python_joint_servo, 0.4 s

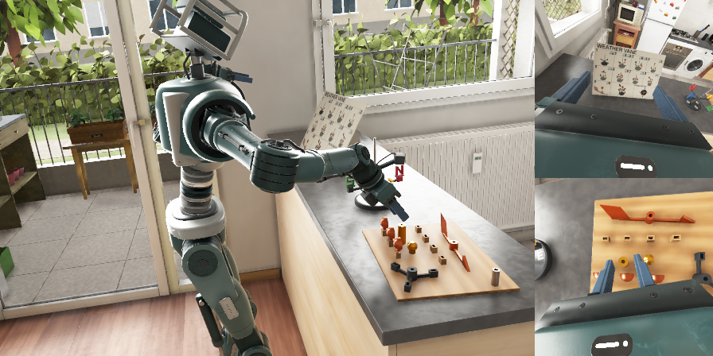R joints 68 82 -84 121 -129 52 51, 469 -356 101, 59 2 -81, 2 -100 0, 35. L joints -41 44 96 118 104 -73 159, 275 554 371, 95 -7 -29, -7 -100 0, 110. Torso joints 483. Base. Camera -75 -1347 612, 19 92 -33, 97 -23 -9
right.servo_j([1.185, 1.427, -1.469, 2.109, -2.248, 0.904, 0.894])
right.gripper.move(0.035)
left.servo_j([-0.722, 0.776, 1.669, 2.062, 1.812, -1.272, 2.780])
left.gripper.move(0.110)
torso.move(0.483)
base.move(0.000, 0.000, 0.000)

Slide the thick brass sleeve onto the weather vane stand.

right.servo_j([1.168, 1.415, -1.475, 2.097, -2.277, 0.893, 0.917])
